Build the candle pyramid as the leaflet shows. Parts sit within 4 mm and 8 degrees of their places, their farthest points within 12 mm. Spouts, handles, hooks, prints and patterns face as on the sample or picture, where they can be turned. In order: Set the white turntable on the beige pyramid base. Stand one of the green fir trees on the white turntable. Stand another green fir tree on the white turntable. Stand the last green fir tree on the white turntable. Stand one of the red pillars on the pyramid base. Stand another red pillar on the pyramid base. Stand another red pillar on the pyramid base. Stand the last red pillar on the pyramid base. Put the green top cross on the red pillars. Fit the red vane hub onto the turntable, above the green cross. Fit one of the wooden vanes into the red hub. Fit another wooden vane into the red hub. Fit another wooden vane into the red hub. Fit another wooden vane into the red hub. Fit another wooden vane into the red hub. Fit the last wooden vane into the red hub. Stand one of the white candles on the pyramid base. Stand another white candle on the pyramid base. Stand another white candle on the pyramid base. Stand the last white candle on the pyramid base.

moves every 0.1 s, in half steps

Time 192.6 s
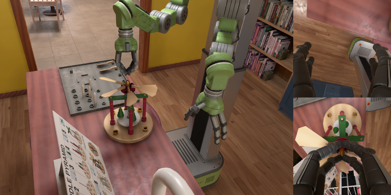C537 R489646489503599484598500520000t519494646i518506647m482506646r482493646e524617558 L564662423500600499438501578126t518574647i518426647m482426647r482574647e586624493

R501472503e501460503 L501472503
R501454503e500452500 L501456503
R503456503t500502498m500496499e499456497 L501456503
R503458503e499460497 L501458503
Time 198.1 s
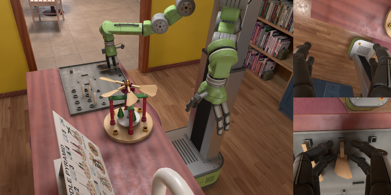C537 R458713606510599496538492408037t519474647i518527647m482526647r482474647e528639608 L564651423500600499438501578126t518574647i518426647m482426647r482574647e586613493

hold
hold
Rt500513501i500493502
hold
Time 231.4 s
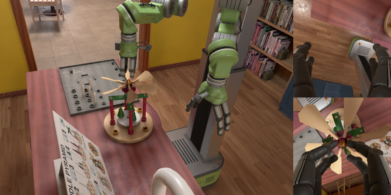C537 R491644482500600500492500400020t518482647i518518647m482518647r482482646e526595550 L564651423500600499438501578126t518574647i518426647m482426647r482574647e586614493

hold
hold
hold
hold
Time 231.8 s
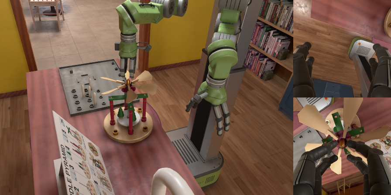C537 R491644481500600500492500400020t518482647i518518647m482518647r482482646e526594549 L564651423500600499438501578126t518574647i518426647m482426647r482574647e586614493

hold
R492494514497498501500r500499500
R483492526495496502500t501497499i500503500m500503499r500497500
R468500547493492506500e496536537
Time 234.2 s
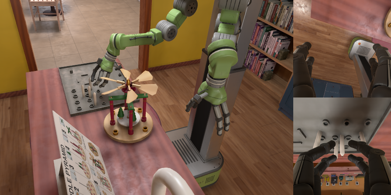C537 R446696536454586479540500409026t519479646i518521647m482521647r482479647e537643594 L564651423500600499438501578126t518574647i518426647m482426647r482574647e586614493

hold
R492514499
R483532495503500499500
R478542491
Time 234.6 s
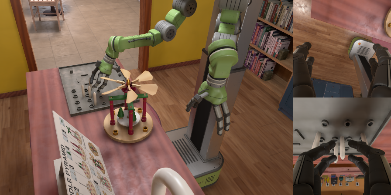C537 R443700535454587480540500409026t519479646i518521647m482521647r482479647e535643593 L564651423500600499438501578126t518574647i518426647m482426647r482574647e586614493

R478540491
R483532493
R491520496
R497510501
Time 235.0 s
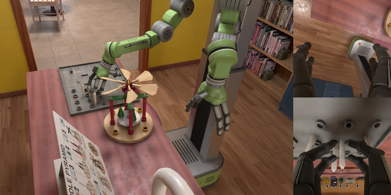C537 R440706533455587480540500409026t519479646i518521647m482521647r482479647e531643590 L564651423500600499438501578126t518574647i518426647m482426647r482574647e586614493

R499502502
hold
hold
hold
hold
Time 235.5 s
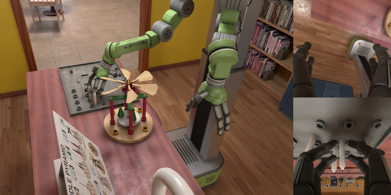C537 R440707533454587480540500409026t519479646i518521647m482521647r482479647e531643590 L564651423500600499438501578126t518574647i518426647m482426647r482574647e586614493

hold
R502498501
hold
hold
R499500502
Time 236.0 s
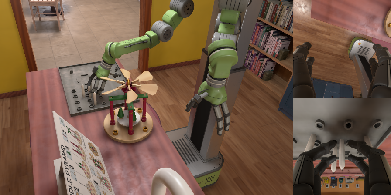C537 R440706533454587480540500409026t519479646i518521647m482521647r482479647e531643590 L564651423500600499438501578126t518574647i518426647m482426647r482574647e586614493

hold
Rm500491500r500508500
hold
Rm500491499r500509500
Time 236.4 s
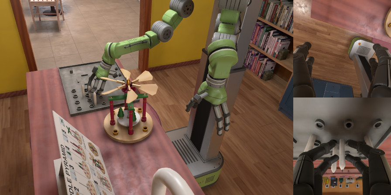C537 R439707533454587480540500409026t519479646i518521647m482514647r482485647e531643590 L564651423500600499438501578126t518574647i518426647m482426647r482574647e586614493

Rm500491499r500510499
Rm500490498r500510498
Rm500489497r500511497
Rm500488496r500511496
Rr500512496
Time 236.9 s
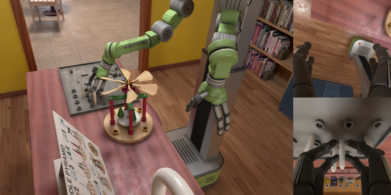C537 R440707533454587480540500409026t519479646i518521647m482512648r482487648e531643590 L564651423500600499438501578126t518574647i518426647m482426647r482574647e586614493

hold
hold
R502480501
R503462497500498500500
R517450494500494500500
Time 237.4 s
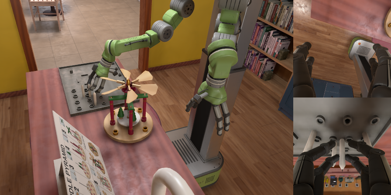C537 R440702533455587480541501409026t519479646i518521647m482512648r482487648e531642590 L564651423500600499438501578126t518574647i518426647m482426647r482574647e586614493

R542454491500490500500
R577468486500486500500
R608484479500482500500
R623494474500480500500
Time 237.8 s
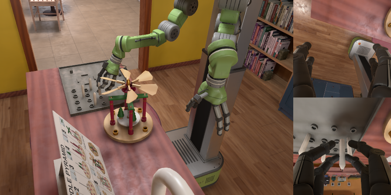C537 R457696528457587475551501414026t519479646i518521647m482512648r482487648e540643594 L564651423500600499438501578126t518574647i518426647m482426647r482574647e586614493

R625496473500480500500
R625496473500480500500
R625496473498478499500
R625496473498478499500
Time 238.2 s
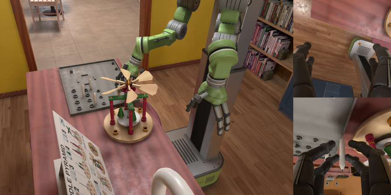C537 R483695522460587469563501422026t519479646i518521647m482512648r482487648e552644602 L564651423500600499438501578126t518574647i518426647m482426647r482574647e586614493

R625496473499478497500
R623496474501478498500
R614496475501480498500
R587500471498482499500
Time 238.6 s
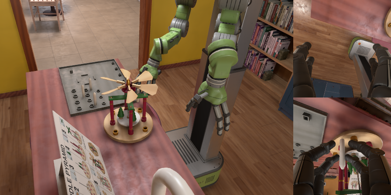C537 R507694515465587465573502432026t519479646i518521647m482512648r482487648e557644609 L564651423500600499438501578126t518574647i518426647m482426647r482574647e586614493

R555504466498484499500
R516508461499488497500
R488508461499492497500
R479508468
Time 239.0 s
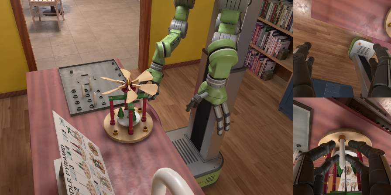C537 R509696507468587462578501437026t519479646i518521647m482512648r482487648e555644605 L564651423500600499438501578126t518574647i518426647m482426647r482574647e586614493

R483506478500496500500
hold
R497498501
R501498503
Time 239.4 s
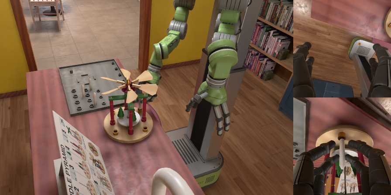C537 R507697505469587461579501438026t519479646i518521647m482512648r482487648e554644601 L564651423500600499438501578126t518574647i518426647m482426647r482574647e586614493

hold
hold
R501500503
R502502505498500499500
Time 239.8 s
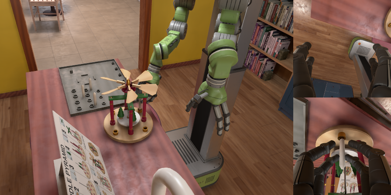C537 R507697505469587461579501438026t519479646i518521647m482512648r482487648e554644601 L564651423500600499438501578126t518574647i518426647m482426647r482574647e586614493

R502504505
R502504505
R502506505
R501508503
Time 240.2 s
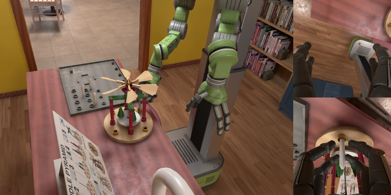C537 R507698505469587461579500438026t519479646i518521647m482512648r482487648e554645602 L564651423500600499438501578126t518574647i518426647m482426647r482574647e586614493

R501512503
R501510503
R501512503
R501510503
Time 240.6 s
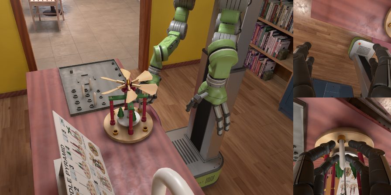C537 R507700505469586460579500438026t519479646i518521647m482512648r482488648e554645602 L564651423500600499438501578126t518574647i518426647m482426647r482574647e586614493

R500510504
hold
hold
hold
R505506504
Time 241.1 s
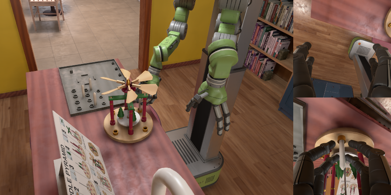C537 R507700505469586460579500438026t519479646i518521647m482512648r482488648e554645602 L564651423500600499438501578126t518574647i518426647m482426647r482574647e586614493

hold
R500508506
R494508510
R500508506
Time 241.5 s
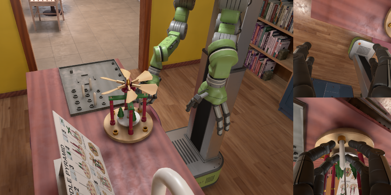C537 R507700505469586460579500439026t519479646i518521647m482512648r482488648e554645602 L564651423500600499438501578126t518574647i518426647m482426647r482574647e586614493

R508508501
R503508503
R494508509
R498508506
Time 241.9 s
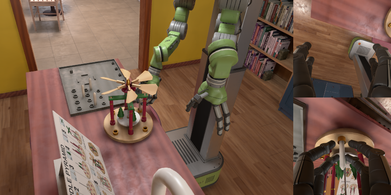C537 R507701505469586460579500438026t519479646i518521647m482512648r482488648e554645602 L564651423500600499438501578126t518574647i518426647m482426647r482574647e586614493

R506508500
R503508503
R495508511
R496508509
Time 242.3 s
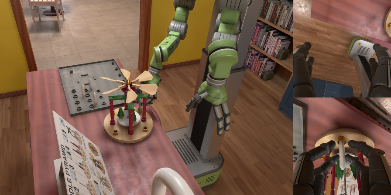C537 R507701505469586460579500438026t519479646i518521647m482512648r482488648e554645602 L564651423500600499438501578126t518574647i518426647m482426647r482574647e586614493

R503506503
hold
hold
hold
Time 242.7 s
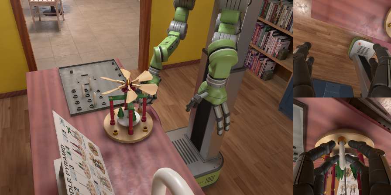C537 R507701505469586460579500438026t519479646i518521647m482512648r482488648e554645602 L564651423500600499438501578126t518574647i518426647m482426647r482574647e586614493

R504506502
R506506500
R500508506
R494508510
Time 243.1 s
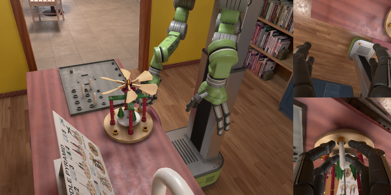C537 R507701505469586460579500438026t519479646i518521647m482512648r482488648e554645602 L564651423500600499438501578126t518574647i518426647m482426647r482574647e586614493

R500508506
R508508501
R503508503
R494508509
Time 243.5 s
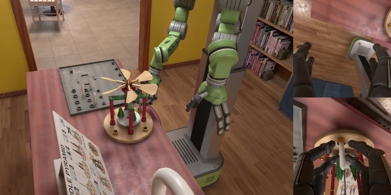C537 R507702505469586460579500438026t519479646i518521647m482512648r482488648e554645602 L564651423500600499438501578126t518574647i518426647m482426647r482574647e586614493

R500508506
R508508501
R503508503
R494506509
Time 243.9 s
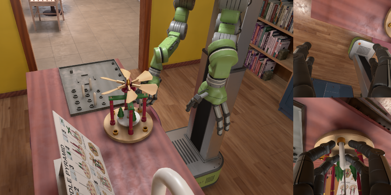C537 R507702505469586460579500438026t519479646i518521647m482512648r482488648e554645602 L564651423500600499438501578126t518574647i518426647m482426647r482574647e586614493

R500506506
R508506501
R506506500
R500506504
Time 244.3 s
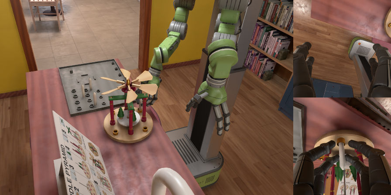C537 R508702505469586460579500438026t519479646i518521647m482512648r482488648e554645602 L564651423500600499438501578126t518574647i518426647m482426647r482574647e586614493

R498506506
hold
hold
R501502503500502500500m500491497r500509497
R500500500m500497499r500503499
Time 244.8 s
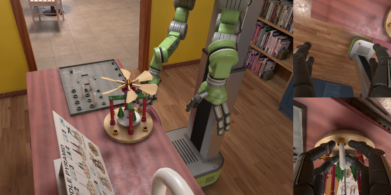C537 R507702505469586460579500438026t519479646i518521647m482512648r482488648e554645602 L564651423500600499438501578126t518574647i518426647m482426647r482574647e586614493

Rm500501500r500499500
R503500503t500498500i500502500m500501500r500499500
R510496517t500497500i500503500m500502500r500498500
R520492532500502500500m500502500
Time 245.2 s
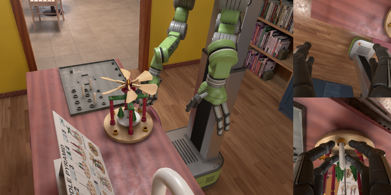C537 R508702506469586461578500438029t519477646i518522647m482514648r482485648e554645603 L564651423500600499438501578126t518574647i518426647m482426647r482574647e586614493

R515490543500508500500t500501500i500501500
R500488548500516500500i500498500m500504499r500496499
R467490549500524500500t500503500m500507499r500493499
R435492553501530498500m500506499r500494499e505506509 Le500498500
